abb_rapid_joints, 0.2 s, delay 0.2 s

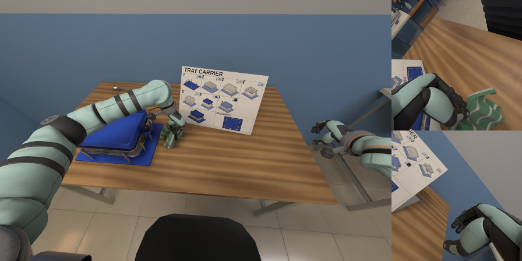R joints -6 75 12 136 54 -77 80, 437 -391 211, 34 -7 -94, 92 -18 34, 24, tips 13 21 105, 18 58 105, 3 58 105. L joints 69 45 -58 88 114 -95 -12, 505 130 113, 2 35 -94, 5 94 35, 0, tips 13 -23 104, 17 -34 102, 5 -34 103. Torso joints 243. Base. Head 4 44. Camera 140 5 582, 62 5 -78, 7 -100 -1
T_ROB_R: MoveAbsJ [-5.8,74.7,12.2,136.1,54.1,-76.5,79.7], vmax, fine, tool0;
T_ROB_R: g_MoveTo 24.3;
T_ROB_R: Set_thumb [12.6,20.9,104.5];
T_ROB_R: Set_index [17.8,57.8,105.2];
T_ROB_R: Set_middle [3.3,57.7,105.3];
T_ROB_L: MoveAbsJ [69.5,45.0,-58.1,88.3,114.1,-95.0,-11.6], vmax, fine, tool0;
T_ROB_L: g_MoveTo 0.0;
T_ROB_L: Set_thumb [12.9,-22.5,103.7];
T_ROB_L: Set_index [16.9,-34.1,102.4];
T_ROB_L: Set_middle [5.0,-34.5,102.9];
Set_torso [242.7];
Set_base [0.0,0.0,0.0];
Set_head [4.0,44.1];

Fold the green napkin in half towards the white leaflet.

T_ROB_R: MoveAbsJ [-5.8,74.7,12.3,136.1,54.1,-76.5,79.7], vmax, fine, tool0;
T_ROB_R: Set_thumb [12.6,21.1,104.3];
T_ROB_R: Set_index [17.8,58.4,105.5];
T_ROB_R: Set_middle [3.2,57.9,105.4];
T_ROB_L: MoveAbsJ [74.9,34.8,-64.3,83.2,109.9,-96.9,-3.3], vmax, fine, tool0;
T_ROB_L: Set_thumb [14.8,-40.8,98.1];
T_ROB_L: Set_index [15.2,-24.7,97.3];
T_ROB_L: Set_middle [3.8,-31.2,100.9];
Set_head [3.9,44.0];
